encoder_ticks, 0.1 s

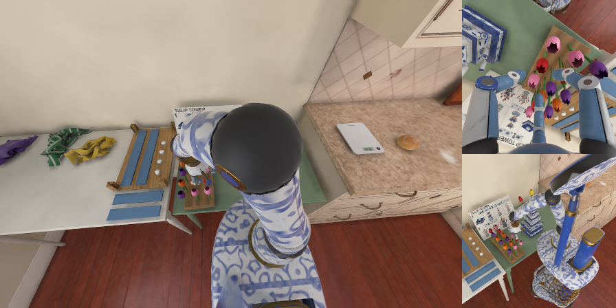R joints -73 16 -27 125 -4 39 -40, 334 242 262, 15 -9 -98, 0 100 -10, 51, tips 0 -33 147, 29 17 146, -29 17 147. Torso joints 593. Base. Camera 11 146 866, 57 -4 -82, -7 -100 0
1218,2225,1735,3474,1997,2490,1587,51,0,-33,147,29,17,146,-29,17,147,593,0,0,2048

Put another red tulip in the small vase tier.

1195,2254,1722,3488,2024,2447,1580,50,0,-34,147,28,16,146,-28,16,147,593,0,0,2048
